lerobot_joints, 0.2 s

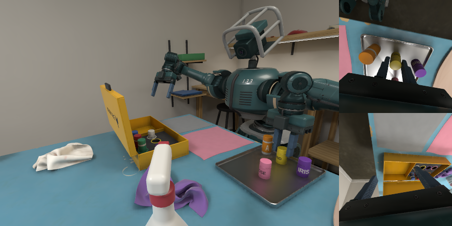R joints 125 56 -98 114 -81 76 -145, 466 -185 167, 46 21 -86, -43 90 0, 100. L joints 125 96 -103 136 -79 104 -137, 280 359 50, 6 0 -100, -1 100 0, 31. Torso joints 260. Base. Camera 792 668 338, -38 -88 -29, -91 41 -6
{"right_j1.pos": 124.7, "right_j2.pos": 55.6, "right_j3.pos": -97.9, "right_j4.pos": 114.3, "right_j5.pos": -80.7, "right_j6.pos": 76.0, "right_j7.pos": -145.0, "right_grip.pos": 91, "left_j1.pos": 124.9, "left_j2.pos": 95.5, "left_j3.pos": -103.3, "left_j4.pos": 135.9, "left_j5.pos": -78.8, "left_j6.pos": 104.3, "left_j7.pos": -137.1, "left_grip.pos": 28, "t1.pos": 259.6, "forward.pos": 0.0, "left.pos": 0.0, "turn_left.pos": 0.0}

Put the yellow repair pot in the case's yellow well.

{"right_j1.pos": 124.7, "right_j2.pos": 55.6, "right_j3.pos": -97.9, "right_j4.pos": 114.3, "right_j5.pos": -80.7, "right_j6.pos": 76.0, "right_j7.pos": -145.0, "right_grip.pos": 91, "left_j1.pos": 124.9, "left_j2.pos": 95.5, "left_j3.pos": -103.3, "left_j4.pos": 135.9, "left_j5.pos": -78.8, "left_j6.pos": 104.3, "left_j7.pos": -137.1, "left_grip.pos": 20, "t1.pos": 259.6, "forward.pos": 0.0, "left.pos": 0.0, "turn_left.pos": 0.0}
